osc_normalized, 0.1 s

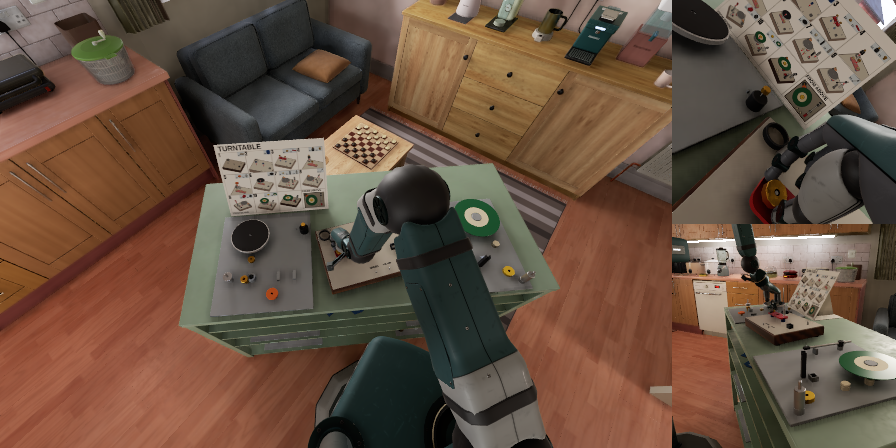R 369 427 87, 0 0 -100, 61 79 0, 3, tips 2 34 124, 27 61 126, 6 44 78. Base. Head 32 58. Camera -1 210 943, 45 28 -85, 53 -85 0

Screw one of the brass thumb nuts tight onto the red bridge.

[0.000, 0.000, 0.000, 0.000, 0.000, 0.000, 1.00, 0.013, -0.002, 0.000, -0.011, 0.008, 0.001, 0.000, 0.000, 0.000, 0.000, 0.000, 0.000, 0.000, 0.000]
